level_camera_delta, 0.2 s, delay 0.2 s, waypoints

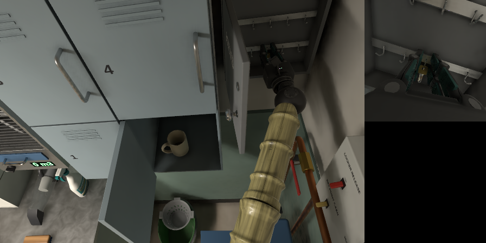R 199 616 733, -8 0 100, 100 1 8, 21. Camera 981, -13 79 60, 99 16 0

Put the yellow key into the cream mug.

R500490485500500500490
